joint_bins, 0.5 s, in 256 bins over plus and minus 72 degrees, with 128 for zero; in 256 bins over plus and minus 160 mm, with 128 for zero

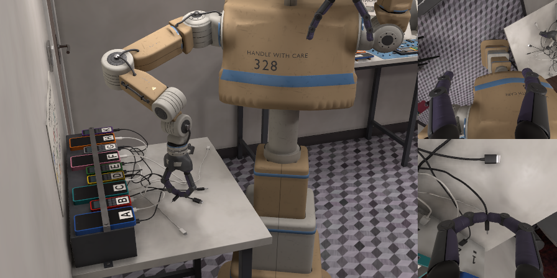R joints 72 48 -100 113 -72 -22 84, 307 -302 74, 4 0 -100, 36 93 1, 0, tips 0 -9 130, 0 7 131. L joints 169 6 -117 94 -74 77 -101, 255 124 559, 0 0 -100, 0 -100 0, 126, tips 0 75 146, 0 -74 147. Torso joints 617. Base. Camera 1510 -17 870, -89 -14 -44, -15 99 -2

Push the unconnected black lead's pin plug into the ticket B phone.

138 130 127 109 127 142 166 0 128 128 128 128 128 128 128 128 128 128 128 128 128 255 128 128 128 128 128 128 128 128 128 128
